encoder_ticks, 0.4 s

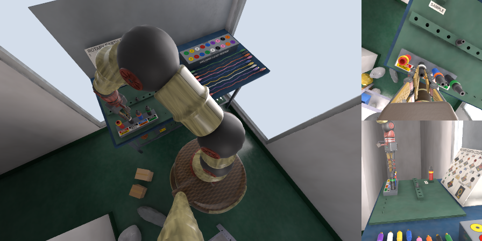R joints -30 12 30 96 -1 41 1, 509 271 998, 2 1 -100, 49 -87 1, 15. Torso joints 268. Camera 30 166 1736, 36 -20 -91, -48 -88 0
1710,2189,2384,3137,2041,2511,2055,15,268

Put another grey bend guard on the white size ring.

1710,2189,2383,3136,2039,2513,2057,25,268
